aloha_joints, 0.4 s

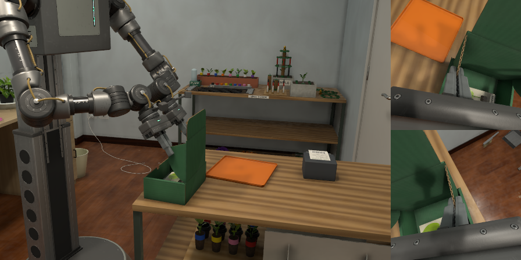R joints 29 16 -54 93 -9 -76 65, 578 -96 937, 60 0 -80, -1 -100 0, 2. L joints 35 15 -62 93 -32 -86 106, 552 92 936, 58 15 -80, 25 -97 0, 2. Torso joints 928. Base. Camera 1174 -1114 1350, -43 86 -28, 89 45 2
[0.611, 0.258, -1.082, 1.618, -0.563, -1.509, 1.854, 0.02, 0.498, 0.280, -0.951, 1.631, -0.153, -1.319, 1.130, 0.02, 0.928, 0.000, 0.000, 0.000]

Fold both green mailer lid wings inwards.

[0.671, 0.274, -1.304, 1.621, -0.458, -1.526, 1.996, 0.00, 0.570, 0.349, -1.233, 1.650, 0.060, -1.303, 1.239, 0.00, 0.927, 0.000, 0.000, 0.000]
